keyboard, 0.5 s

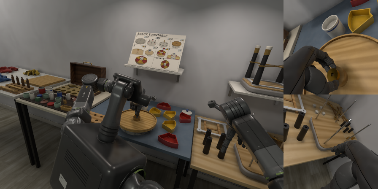R 416 399 497, 0 100 0, 91 0 41, 96, tips 15 -12 123, 21 106 124, 4 106 125, -13 107 122, -28 104 102. L 10 506 900, -1 100 1, 7 1 -100, 23, tips 15 -26 124, 24 -65 125, 6 -64 125, -10 -40 62, -21 -39 56. Base. Camera 594, 3 37 93, 100 -8 0

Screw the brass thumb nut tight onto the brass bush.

R> a1 L> s1 k1 e54 x16 thumb 1 -5 -3 index -1 3 -2 middle -1 2 -1 ring 0 -1 -3 little -1 0 -2
